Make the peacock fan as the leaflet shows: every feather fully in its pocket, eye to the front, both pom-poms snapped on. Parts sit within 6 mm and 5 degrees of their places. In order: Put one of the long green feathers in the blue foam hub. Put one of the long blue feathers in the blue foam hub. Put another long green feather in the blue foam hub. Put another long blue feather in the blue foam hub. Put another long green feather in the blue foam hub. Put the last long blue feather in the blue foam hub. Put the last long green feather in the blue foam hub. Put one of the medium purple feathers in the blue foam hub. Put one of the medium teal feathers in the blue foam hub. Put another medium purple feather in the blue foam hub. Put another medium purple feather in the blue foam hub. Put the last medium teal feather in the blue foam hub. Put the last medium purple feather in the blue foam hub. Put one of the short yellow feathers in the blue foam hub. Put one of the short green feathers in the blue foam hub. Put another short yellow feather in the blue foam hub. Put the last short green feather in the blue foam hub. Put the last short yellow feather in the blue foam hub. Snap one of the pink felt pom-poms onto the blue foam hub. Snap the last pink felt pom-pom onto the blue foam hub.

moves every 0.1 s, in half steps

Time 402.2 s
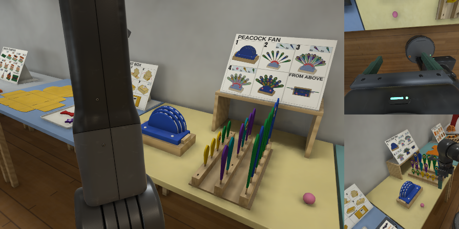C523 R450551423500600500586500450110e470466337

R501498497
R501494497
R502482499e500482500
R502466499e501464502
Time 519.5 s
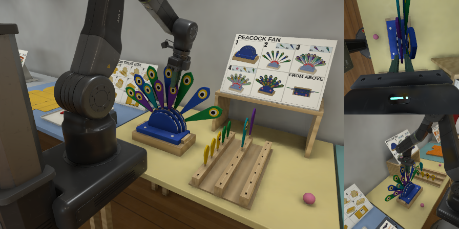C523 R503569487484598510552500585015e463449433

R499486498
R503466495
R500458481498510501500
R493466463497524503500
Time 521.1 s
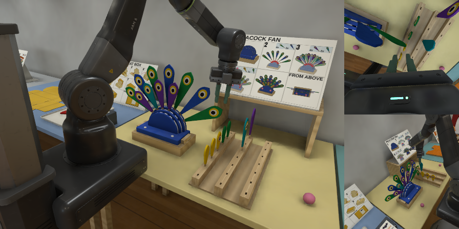C523 R552576458496600503599504488024e488457430

R610536491493548492500
R603540493496552495500
R582546495499544496500
R552554499501530496500
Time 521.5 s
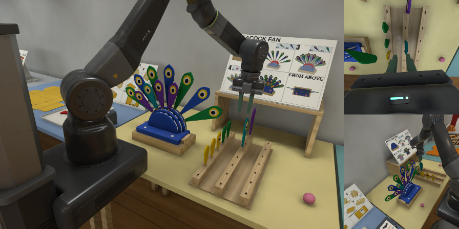C523 R574585457499600500589501454024e504469434

R525550501501516497500
R506540500
R500524500
R498510501499500498500
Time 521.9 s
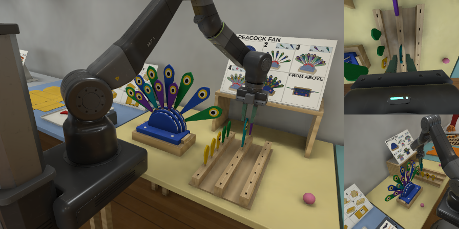C523 R577594457500600500585500448024e510475436

hold
hold
hold
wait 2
R494496500
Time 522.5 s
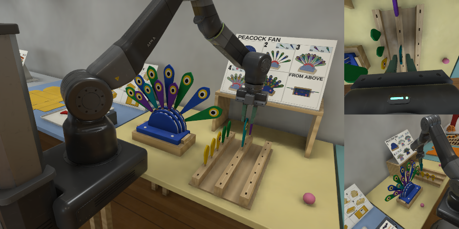C523 R577594457500600500585500447024e510475437

hold
R496498501
hold
hold
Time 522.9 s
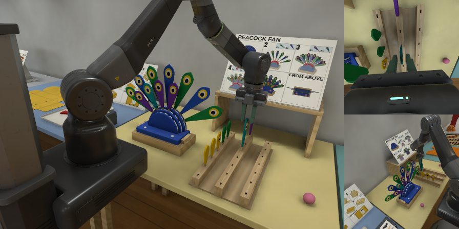C523 R577594457500600500585500447024e509475437

R497498499500500500476
hold
hold
hold
hold
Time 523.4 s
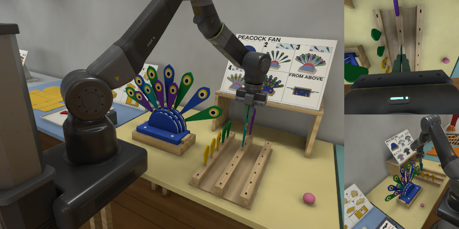C523 R577594457500600500585500447003e510475437

hold
R497494499
R497476499
R496454499
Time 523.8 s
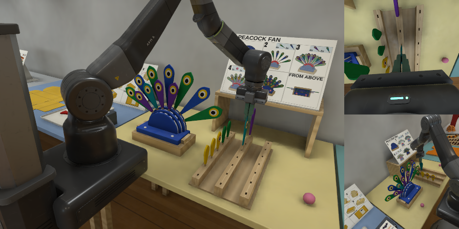C523 R577591457500600500585500447003e509474436

R496436499
R496426499500504500500
R486416494501520502500
R473412487501536502500
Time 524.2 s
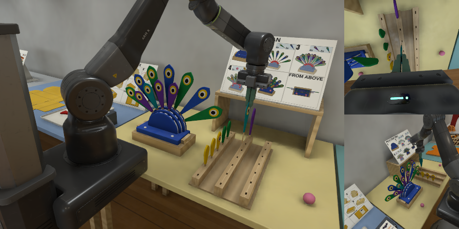C523 R575575456500600501579500439003e502467432

R457418484502548508500
R445428484504554513500
R433442485506556519500
R424452490507556523500
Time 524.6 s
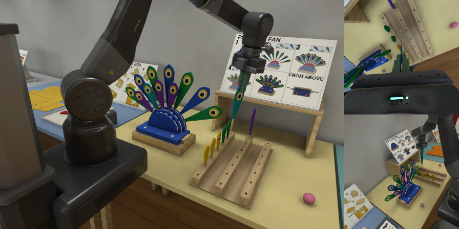C523 R563560453491599506548510413003e492458426

R418462498505556524500
R412472506504554526500
R411484517503552529500
R414492527501552529500
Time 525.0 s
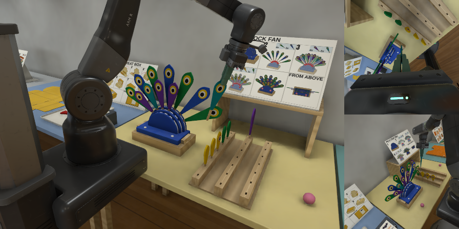C523 R545555455476596515507517402003e483452421

R419498537497552530500
R426504546495552531500
R437510555495550531500
R449514558494548529500
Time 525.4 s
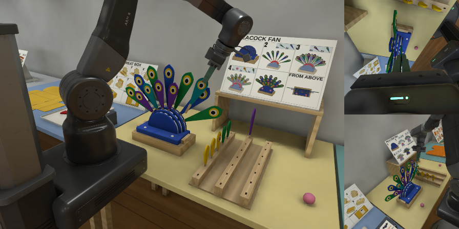C523 R530557465462590523466510406003e480451422

R460518554493540523500
R469522547491532518500
R477526532495518510500
R483522518499508504500
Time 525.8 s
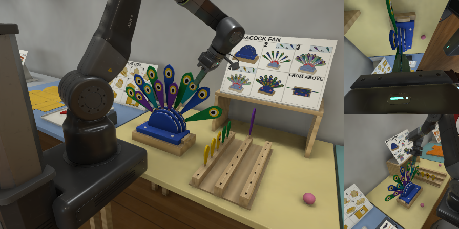C523 R524562474457587526448500415003e482453427

R489512505
hold
R497500499
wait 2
R494506502499498498500
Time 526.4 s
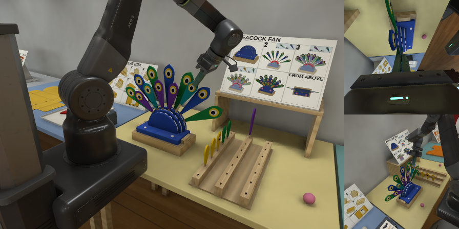C523 R523563475457586527447500415003e482454428

R489514505
R487518506
R487522506
R483530507
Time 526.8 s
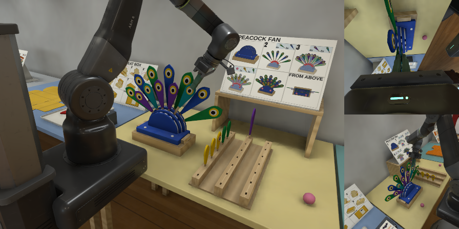C523 R521567476458587526448500414003e483455430

R478536511
R480534510497500499500
R484528509
R489516504
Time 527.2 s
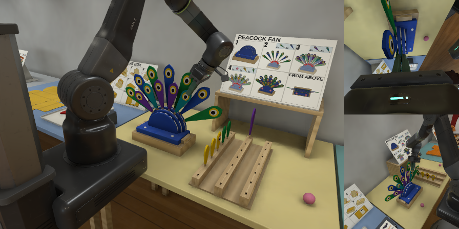C523 R518574479458587525448500415003e484457433

hold
hold
R497502499500500500500
hold
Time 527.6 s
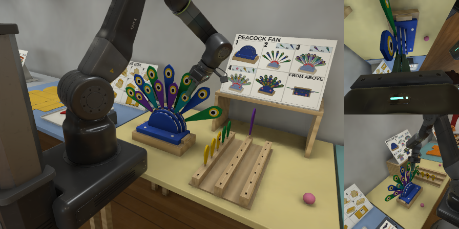C523 R517575479458587526448500415003e484457433

R496502501500500500512
hold
hold
hold
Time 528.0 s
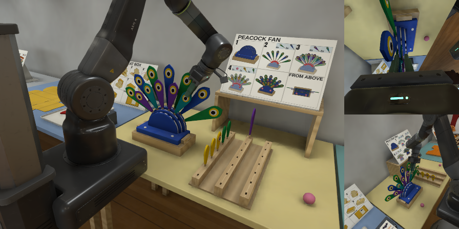C523 R517575479458587526448500415015e485457434

R501494497
R510478491
R519458488
R534436487498504501500
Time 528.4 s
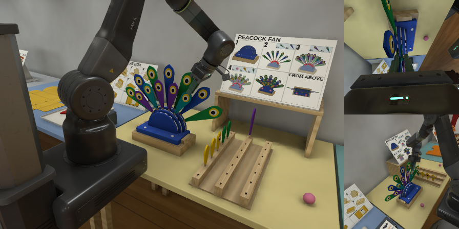C523 R520571478458587526448500415015e484456432

R551422488496510499500
R568426498487524500500
R578440507481538500500
R582468514478548496500
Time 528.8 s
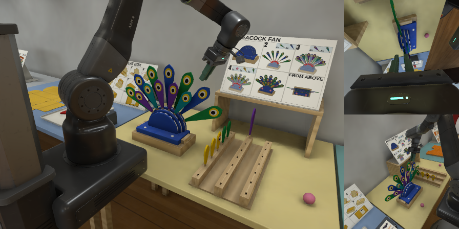C523 R534556477462589525434493425015e484455428

R584490514477554494500
R585514511477556493500
R586532507479556492509
R587546504482558491500
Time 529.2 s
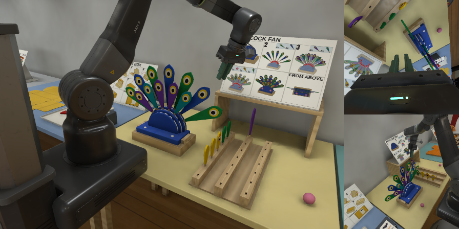C523 R553558480476595522409487460015e491460433

R588556500484558490500
R589560498487558491500
R588562500491560490500
R587562503492560488500
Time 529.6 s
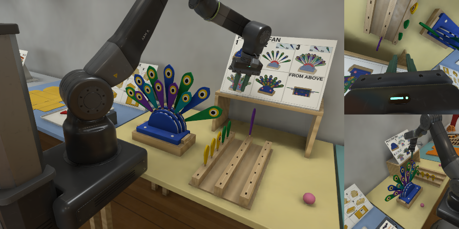C523 R573570481491598519401490504024e502469438

R581560504492558488500
R573558507495556489500
R564558510498552488500
R544558507500536492500
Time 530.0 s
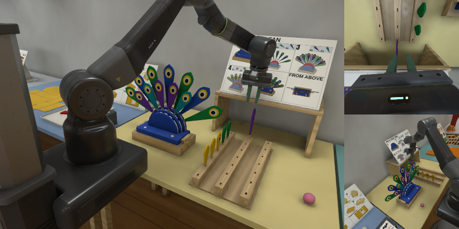C523 R590583482506599516411498545024e511480443

R523556506501520496500
R509546501
R500532500499502498500
R496516499
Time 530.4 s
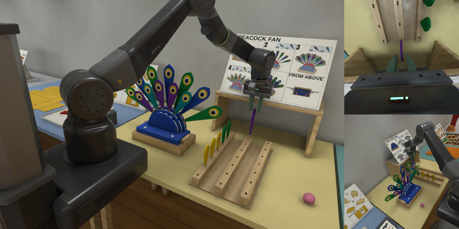C523 R593594483509598515415499553024e515486445

hold
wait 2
R497498499500500500476
hold
hold
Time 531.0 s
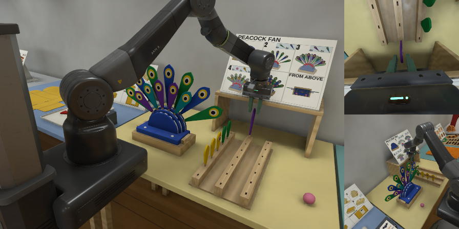C523 R593594483509599515415500553024e515486446

hold
hold
hold
R498494501
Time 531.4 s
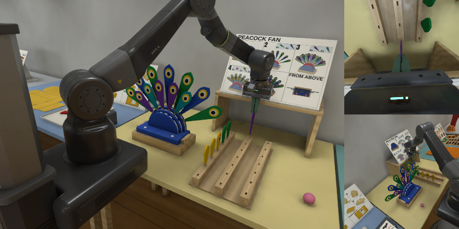C523 R593594483509599515415500553003e515486446

R498476501
R497454499
R497438497
R496432493502496499500
